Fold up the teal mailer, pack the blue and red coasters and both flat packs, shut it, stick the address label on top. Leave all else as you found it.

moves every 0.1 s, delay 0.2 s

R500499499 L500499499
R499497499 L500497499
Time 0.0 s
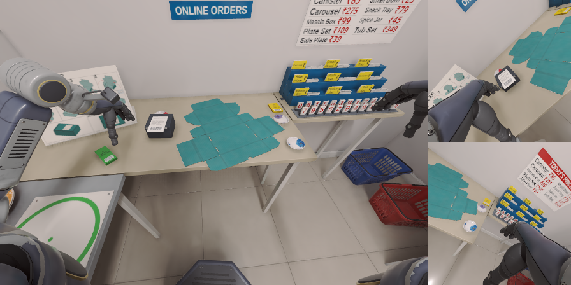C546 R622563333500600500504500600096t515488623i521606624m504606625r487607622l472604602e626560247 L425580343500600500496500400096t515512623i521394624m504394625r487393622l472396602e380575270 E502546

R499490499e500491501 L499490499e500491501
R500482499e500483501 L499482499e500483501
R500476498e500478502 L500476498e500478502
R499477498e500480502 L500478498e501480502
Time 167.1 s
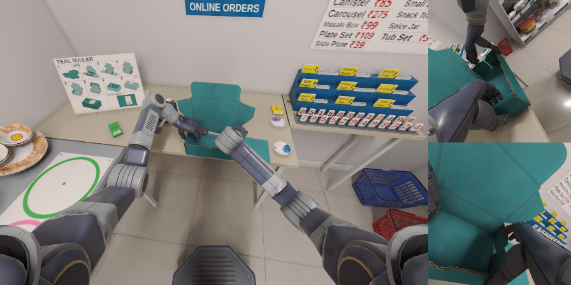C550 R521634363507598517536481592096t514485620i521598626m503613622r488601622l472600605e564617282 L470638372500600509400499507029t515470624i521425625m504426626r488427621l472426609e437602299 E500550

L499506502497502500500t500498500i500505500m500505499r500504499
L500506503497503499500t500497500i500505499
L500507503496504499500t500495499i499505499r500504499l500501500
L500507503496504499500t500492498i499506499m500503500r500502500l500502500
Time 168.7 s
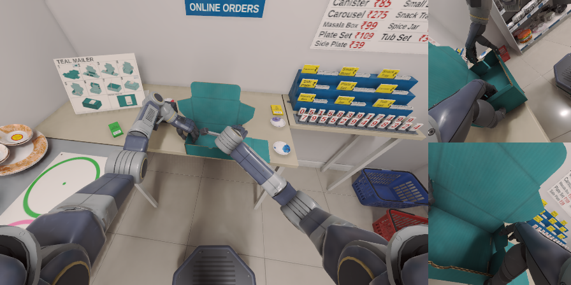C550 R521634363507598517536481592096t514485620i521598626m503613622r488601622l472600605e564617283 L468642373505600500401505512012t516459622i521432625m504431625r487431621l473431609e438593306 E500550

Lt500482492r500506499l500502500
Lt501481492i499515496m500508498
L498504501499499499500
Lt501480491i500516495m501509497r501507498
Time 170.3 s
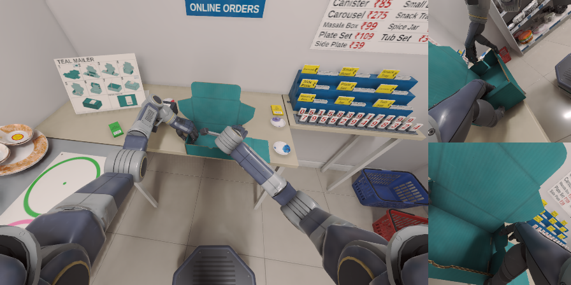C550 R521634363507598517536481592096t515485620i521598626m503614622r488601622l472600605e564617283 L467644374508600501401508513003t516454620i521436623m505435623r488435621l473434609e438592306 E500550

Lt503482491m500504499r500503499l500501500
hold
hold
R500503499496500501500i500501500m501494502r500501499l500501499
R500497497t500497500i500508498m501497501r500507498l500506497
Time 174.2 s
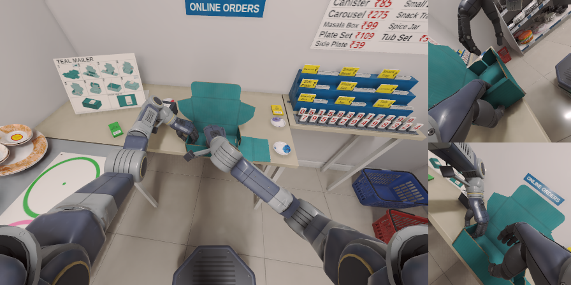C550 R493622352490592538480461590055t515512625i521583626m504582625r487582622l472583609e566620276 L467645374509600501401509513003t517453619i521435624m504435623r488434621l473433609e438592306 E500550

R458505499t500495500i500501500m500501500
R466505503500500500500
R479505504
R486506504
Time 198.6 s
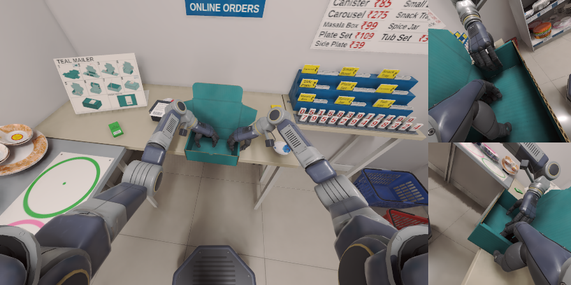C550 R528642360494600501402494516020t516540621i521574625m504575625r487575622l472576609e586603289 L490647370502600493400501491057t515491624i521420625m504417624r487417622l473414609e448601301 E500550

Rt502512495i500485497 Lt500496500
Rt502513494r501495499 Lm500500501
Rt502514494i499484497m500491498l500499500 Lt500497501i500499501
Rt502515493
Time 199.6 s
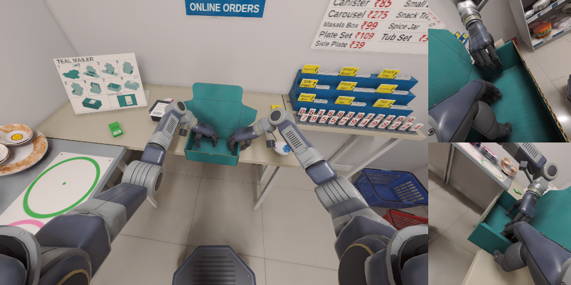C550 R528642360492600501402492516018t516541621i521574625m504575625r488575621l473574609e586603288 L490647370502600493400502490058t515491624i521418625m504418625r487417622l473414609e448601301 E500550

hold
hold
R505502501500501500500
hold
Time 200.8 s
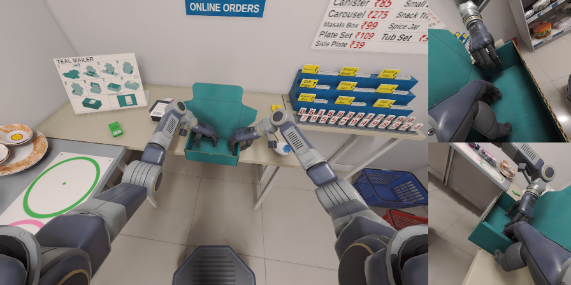C550 R528642360489599502402489516016t516543620i521573625m504574625r487574621l473573609e586604287 L490647370502600493400502490058t515491624i521418625m504418625r487417622l473414609e448601301 E500550

R503495501i500482496l500498500
Rt502516492m501491497r501496500
R502495501t502516493i500484496m501492498l500498500 Lt500496500
Rt502516493m500493498r500497500l500498500
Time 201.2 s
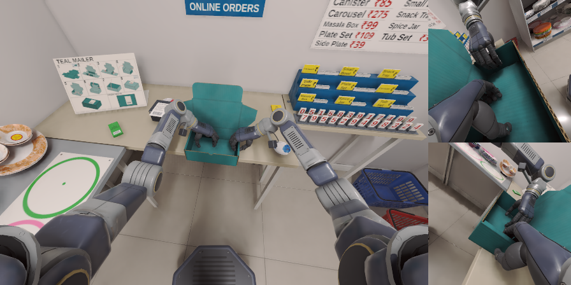C550 R529642359490599502402490517008t516545620i521568624m504569624r487570621l473571609e586604287 L490647370502600493400502490058t515491624i521418625m504418625r487417622l473415609e447601300 E500550

Ri499486496r500497500 Li500501500
Rt502516492i499485495m500493498l500498500
Rr500497499 Lt500496501
Rt502517492i500484495m500492498r500497499l500498499 Lt500497501i500499500
R501497501
R501501501
R500506501500500500500t503518490m501492497l500499500
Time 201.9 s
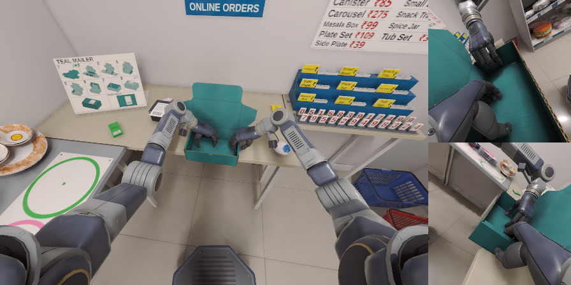C550 R529642359490599502402490516004t516547621i521565625m504566624r488567621l472568609e586604287 L490647370502600493400502490058t515491624i521418625m504418625r487417622l473415609e447601300 E500550

R500510501 Lt500496500i500501500
R500513501 Lt500495500
R500515501t502517492
R500518500t503520490m500492498l500498500
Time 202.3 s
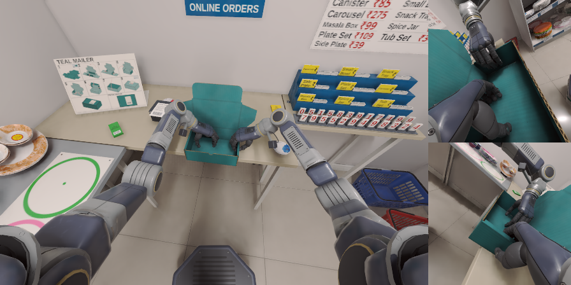C550 R529643360489599502402489516003t516547620i521565625m505566624r488567621l472568609e585604288 L489647370502600493400502490058t515491624i521418625m504418625r487417622l473414609e447601301 E500550

R500521500 Lt501496501
R501522501e499502498 L498516497497500499500
Lt501497501i500499500
hold
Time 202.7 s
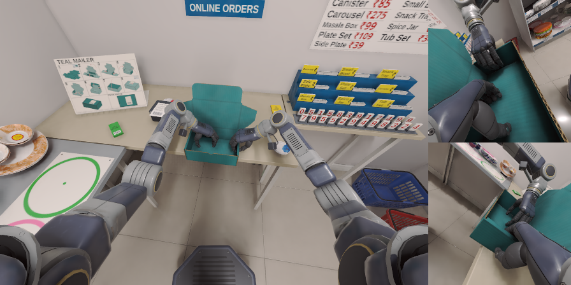C550 R529645360489599503402488516003t516547620i521565625m504566624r488567621l472568609e585605287 L489647371502600493401502490058t514491624i521418625m503418625r487417622l473414609e447601301 E500550

Lt501497500
R500515500498501498500 Lt501496500i500501500
Lt501495500
hold
L500502502500500500500t501496501
hold
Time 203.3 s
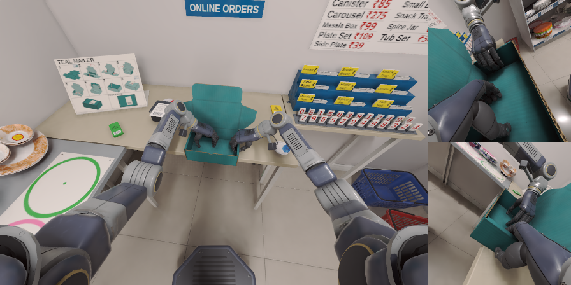C550 R529645361489599503402488516003t516547620i521565625m504566624r488567621l472568609e585605288 L489647371502600493401502490058t514491624i521418625m503418625r487417622l473414609e447601302 E500550

hold
hold
R500515500 L500501501500500500500
hold
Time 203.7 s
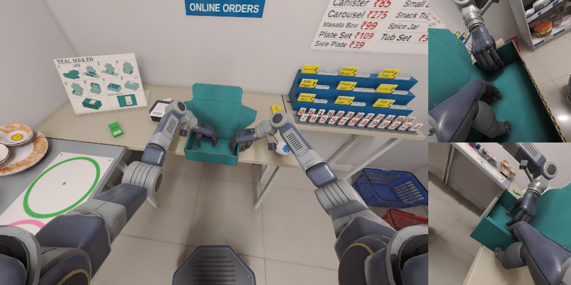C550 R529645360489599502402488516003t516547620i522565625m504566624r488567621l472568609e586605287 L490647370502600494401501490054t515488625i521418625m504418625r487417622l473415609e447601301 E500550

hold
hold
L500501501500500500500
hold
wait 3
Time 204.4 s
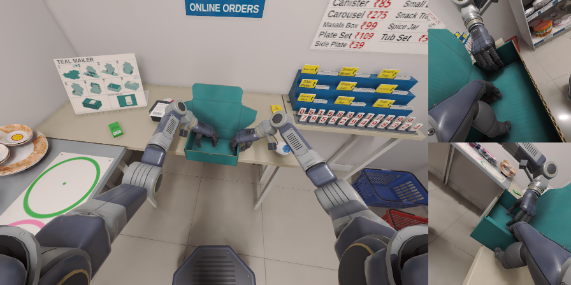C550 R529645360489599502402489516003t517547620i522565625m504566624r488567621l472568609e585604287 L490647370501600495400501490054t515488625i521418625m504418625r487417622l473415609e447602300 E500550

R500512500t501511495i499491498m500496499r500499500l500499500 Lr500499500
R500509500499501499500t500501500i500499500m500499500r500499500l500499500 Lt500501500i500498500m500498500l500501501
R500507500t500499500i500501500m500501500r500501500l500501500 Lt500503500i500497500m500497500r500498500l500498501
R500503500500500500500t500498500i500502500m500502500r500503500l500503500 Lt500504500i500496500m500497500r500498500l500500501
R500496499501500500500t500497500i500503500m500504500r500504500l500504500 L498505496499500499500m500497500r500498500l499498500
R499491499500501499500t499488502i500507500m500507500r500507500l500506500 L496506492500500499500t499504499i500499500l498498499
R496484499499501496500t499483503i500507500r500504500l500506500 L496495491506500500500t500505499l499498499
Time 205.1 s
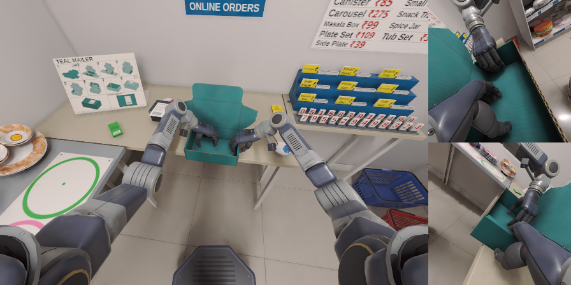C550 R529646359489599502402489516007t516545621i522567625m504567625r488568621l473569609e585605285 L490647370502600495400501490058t516489625i521416625m504416625r487415622l474413610e447602299 E500550

R493477500499500493500t499484503i500504500m500503500r500500501l500502500 L497481493512500500500t502498500i500504500m500504500r500504500l500502500
R493471499499500493500t499489501i500499500m500498500l500499500 L498467495515499500500t501487500i500512500m500512500r500512500l500508499
R494466499499501495500t500495501i499496500m500497501r500497500l500497500 L497464494512497501500i500512500m500512500r500512500
R494466499499503497500t500501500i499499500m500501500e503483512 L495460493503493502500t500493500i500507500r500507500l499505498
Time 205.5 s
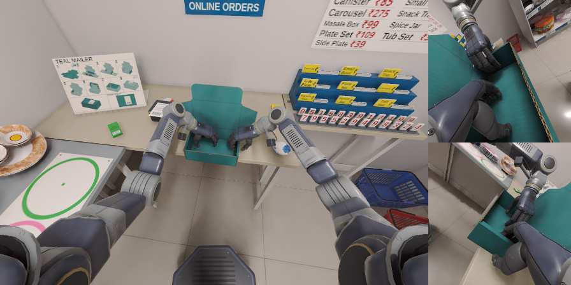C550 R528640359495600501401495516030t515529623i522574625m504574625r488573621l473576609e586602287 L489643368502600505400502490061t515492624i521416625m504415625r487415622l473415610e445608293 E500550

R494469499500506499500t501508499i500498500m500501500e504486508 L491460494494489501500t501489498i500506499m500503499r500505500l499506499
R492481499500512500500t500501500i500499500m500499500 L484473498492486500500t499500500i500503500m500503500l500503500
R490493499500516500500t500504499i500496499m500496499 L478488501493485499500t500501500i500501500m500501500l500504500
R489498498500517500500t499495501i500499500m500497500 L475497502494484498500t500491499i500506499m500503500
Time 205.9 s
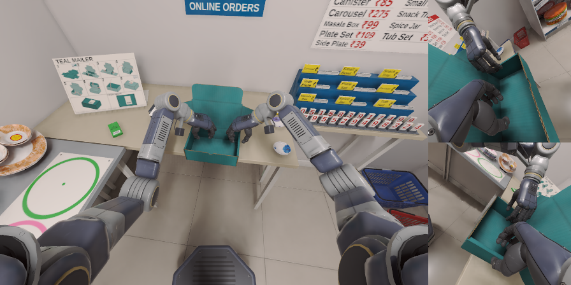C550 R526625359500600500402500521030t515527624i521572625m504573625r488571621l473573609e588595292 L487626366499599511402501480035t515477624i521428625m504427625r487427622l472424609e444609292 E500550

R490498498500517501500 L475500502495485498500t500499500i500501500m500502500
R494499498500511501500t500495501 L484500501497491499500t500493499i500504500m500502500
Lt500504501i500498500
L500500499t500504501i500498500
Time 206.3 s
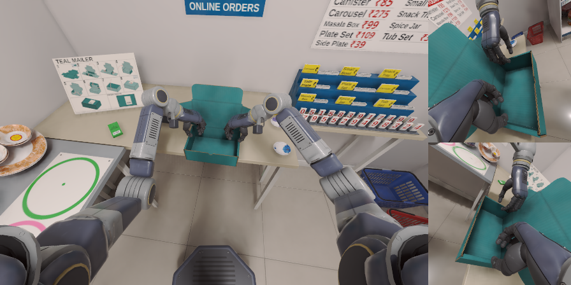C550 R521623359500600500411500545029t515526624i521570625m504570625r488571621l473573609e588598290 L477623366500600501409500457026t515472623i521433625m504430625r487429622l473427609e442609292 E500550

Lm500499500
hold
hold
hold
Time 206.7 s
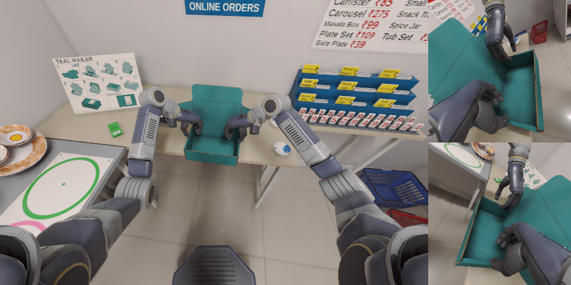C550 R521623359500600500412500548031t515524624i521570625m504570625r488571621l473573609e587598290 L475623367500600500411500455031t515476624i521430625m504430625r487429622l473427609e441609292 E500550

R500499497
R500499496
hold
R500500499500500499500
hold
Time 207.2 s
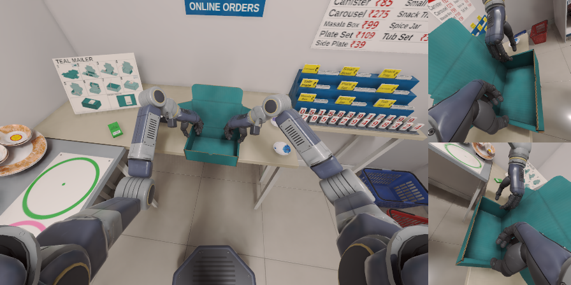C550 R521623358499600500412500548031t515524624i521570625m504570625r488571621l473573609e588598289 L475623367500600500410500455031t515476624i521430625m504430625r487429622l473427609e441609292 E500550

R500502499 L500502500
R500510499 L500510501500501500500
R500517500500501500500 L500517502
R500516500 L500516501
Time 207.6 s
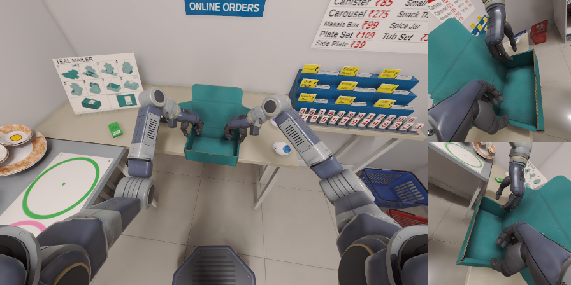C550 R521623358500600500412500548031t515524624i521570625m504570625r488571621l473573609e588598289 L475624367500600500411500455031t515476624i521430625m504430625r487429622l473427609e441609292 E500550

R500512499 L500513499
R500513500 L500517499
R499517501500500500500 L500521500
L500521500t500500501
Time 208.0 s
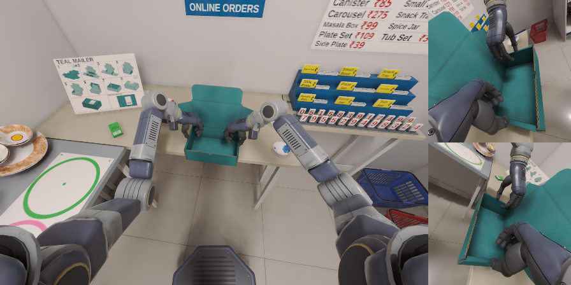C550 R521628359500600500413500549031t514524624i521570625m504570625r488571621l473573609e587601289 L475628369499600501410500456032t515477624i521430625m504430625r487429622l473427609e441610292 E500550

R500517501t502499501
hold
R500517502
R500516502 L500518501
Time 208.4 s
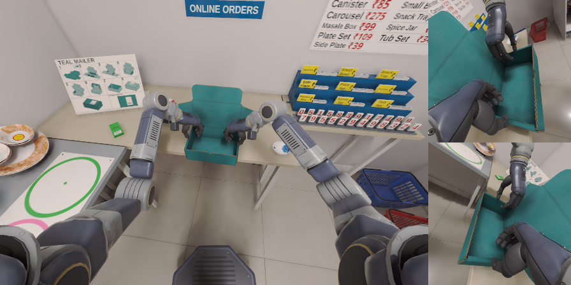C550 R521629360501600501413500549030t514525623i521570625m504570625r488571621l473573609e586601291 L475628370498600501410499456031t514476623i521430625m504430625r487429622l473427609e441610294 E500550

R500512501t503498502e503503496 L500514501t501501502
R500508503 L500511503
R501506512 L501509510
R502506521 L503509518
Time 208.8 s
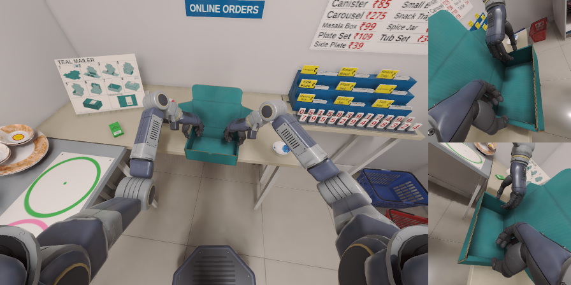C550 R521628360502600500413501549030t514525624i521570625m504570625r488571621l473573609e587600291 L475628370498600501410499456031t515476624i521430625m504430625r487429622l473427609e441609294 E500550

R504506528500499501500 L503509526t495497500
R505506532t494502500 L503509530500499498500t494496499
R505506533501499501500t493503499 L503509531t494496499
R505506533t492503499 L503509530t494495499
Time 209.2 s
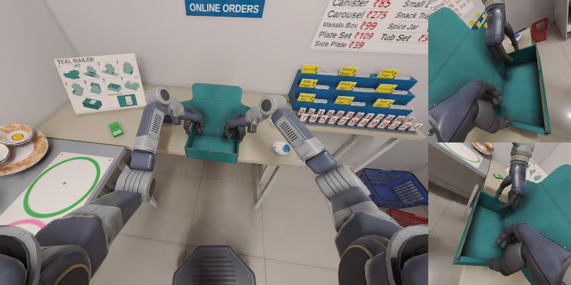C550 R522628367501600499413501549034t521521625i521570625m504570625r488571621l473573609e585596295 L477627376498600500410499456035t519479626i521430625m504430625r487429622l473428609e442604298 E500550

R505506533501499501500t492503499 L504509530501499499500t493495499
R505502529501498501500t493503499 L503505527t494495499
R503489517t493502499 L502492516t494495499
R501477506 L501479505
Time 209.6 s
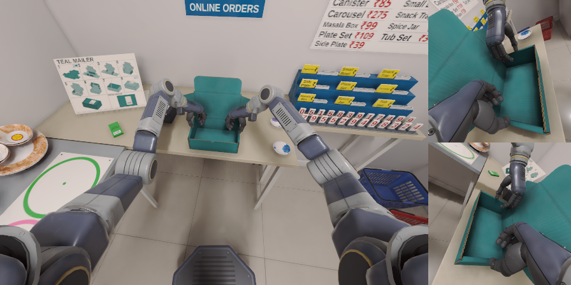C550 R524628381500600499412501548032t517523625i521570625m504570625r488571621l473573609e578589303 L478628389499600500411499454033t517478625i521430625m504430625r487429622l473428609e445592307 E500550

R500479498t501499500 L500479498t501500500
R500490495t504499500 Lt503502500
Lt504502500
L500500499500500500500t502502500
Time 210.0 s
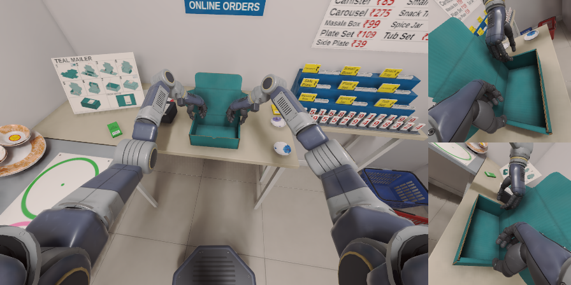C550 R525622384500600500411500547030t511525624i521570625m504570625r488571621l473573609e577584303 L479622392500600500411500454029t511474624i521430625m504430625r487429622l473428609e446585307 E500550

hold
hold
hold
L500499497
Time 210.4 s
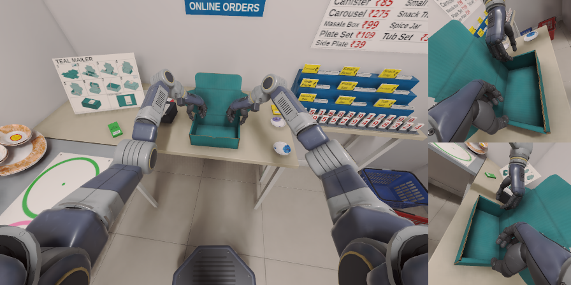C550 R525621384500600500411500547031t515524624i521570625m504570625r488571621l473573609e577585304 L479622392500600500411500454031t515476624i521430625m504430625r487429622l473428609e446585308 E500550

R500498498 L500499497
hold
hold
hold
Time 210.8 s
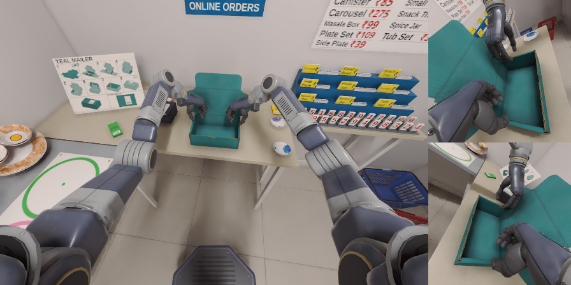C550 R525621384500600500411500546031t515524624i521570625m504570625r488571621l473573609e577585304 L479622392500600500411500454031t515476624i521430625m504430625r487429622l473428609e446586308 E500550

Re500496502
R499500498 L500499497
R500500497 L500499496 B502501499
R500500496 L499500495 B503502499
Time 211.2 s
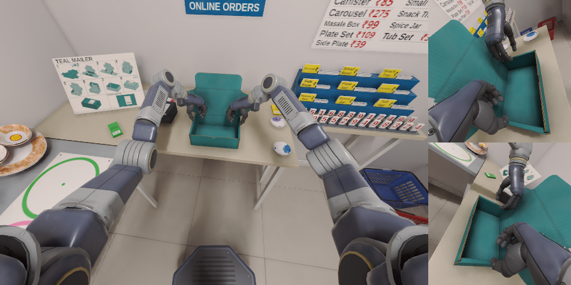C550 R525621384500600500411500546031t515524624i521570625m504570625r488571621l473573609e577584304 L479622392500600500411500454031t515476624i521430625m504430625r487429622l473428609e446586308 E500550

R500500496 L499500495 B504502498
R500500495 L499500494500499500500 B504502498
R500499494500499499500 L500500493 B505502498
R500499493 L500499492 B505503498
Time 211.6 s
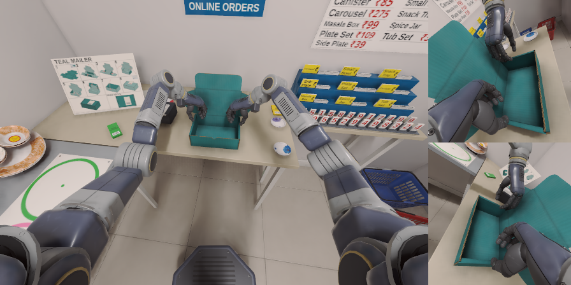C550 R525621383500600500411500546031t515524624i521570625m504570625r488571621l473573609e578584303 L479622390500600500411500454031t515476624i521430625m504430625r487429622l473428609e445588307 E500550

R500499492 L500499491 B506504497
R500500492 L500500491500499500500 B507504497
R499500492500499500500 L499500490 B508504497
R500500491 L500500490 B509504497
